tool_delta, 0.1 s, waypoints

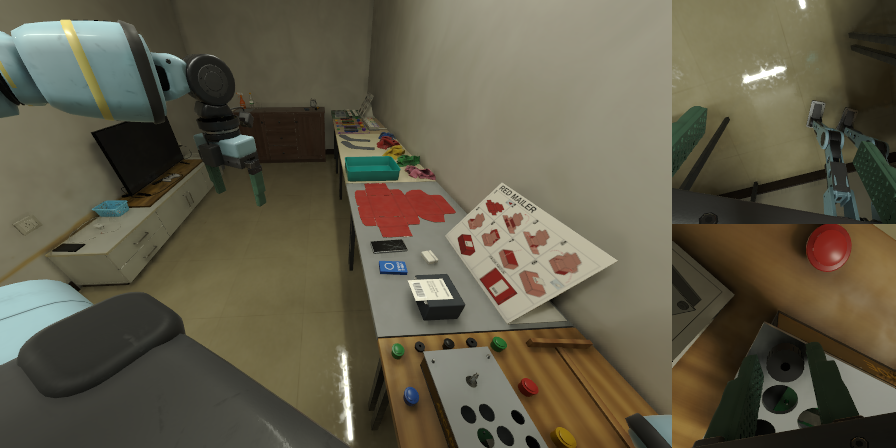R 256 577 13, 0 100 0, -71 0 70, 33. L -211 235 434, 0 100 0, 89 0 -45, 110. Base. Camera 649, 0 59 81, 100 0 0

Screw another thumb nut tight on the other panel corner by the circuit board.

R500500500501501422500 L500500500500500500500 B500500500
